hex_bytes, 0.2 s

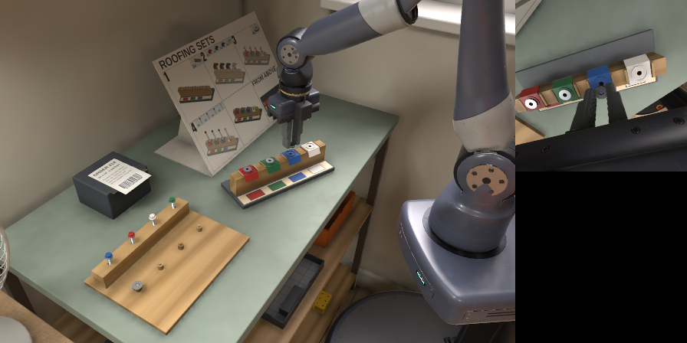R 86 570 857, 0 100 0, 83 0 55, 17. Base. Camera 672, 1 61 79, 100 -1 0

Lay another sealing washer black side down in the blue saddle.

8077FE819800800800E0F800800800
